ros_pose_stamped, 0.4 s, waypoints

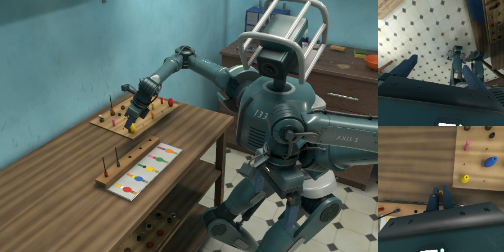R 471 -361 104, 40 -30 -86, -59 -81 0, 11. L 270 379 281, 0 0 -100, 0 -100 0, 110. Base. Camera 611 828 822, -27 -80 -53, -94 33 -2
right_pose: {position: {x: 0.4715, y: -0.3607, z: 0.1041}, orientation: {x: 0.918, y: -0.300, z: 0.247, w: 0.083}}
right_gripper: {position: 0.0106}
left_pose: {position: {x: 0.2702, y: 0.3788, z: 0.2812}, orientation: {x: -1.000, y: -0.001, z: -0.001, w: 0.000}}
left_gripper: {position: 0.1100}
base: {forward: 0.0000, left: 0.0000, turn_left: 0.000}

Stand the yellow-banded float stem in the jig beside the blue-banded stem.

right_pose: {position: {x: 0.4774, y: -0.2644, z: 0.0924}, orientation: {x: 0.927, y: -0.272, z: 0.248, w: 0.074}}
right_gripper: {position: 0.0000}
left_pose: {position: {x: 0.2701, y: 0.3788, z: 0.2811}, orientation: {x: -1.000, y: -0.001, z: -0.001, w: 0.000}}
base: {forward: -0.0002, left: -0.0001, turn_left: 0.000}
